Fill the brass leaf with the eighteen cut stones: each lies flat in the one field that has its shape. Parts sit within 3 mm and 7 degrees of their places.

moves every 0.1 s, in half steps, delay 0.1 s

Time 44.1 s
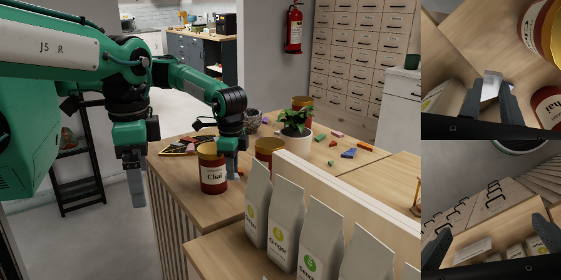C525 R465580371500600500484500599110e413499299 L509615450501600500534500594023e458560528

L476418539500478500500
L462452572498462500500e473472568
L448480596498448500500
L438496612500438500500
L433500617500434500500
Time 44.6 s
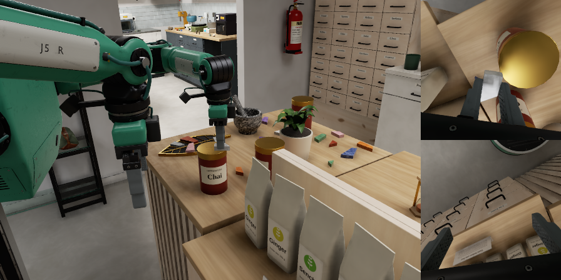C525 R465580372500600500484500599110e413500299 L499604468502600500498500600023e449553548

L431500617500432502500
L433502617498432502500
L436510613500436502500
L439522606500440500500
L441542604500442500500e412518576
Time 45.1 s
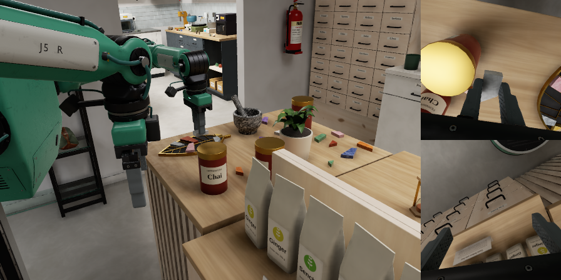C525 R465580371500600500484500599110e413500299 L483606497502600500443501582023e428555574

L442558601500444500500e408522569
L442566601500442502500e403524563
L440568602498442502500e400528556
R498496500 L442564599498442500500e399522548
L444566597500444500500
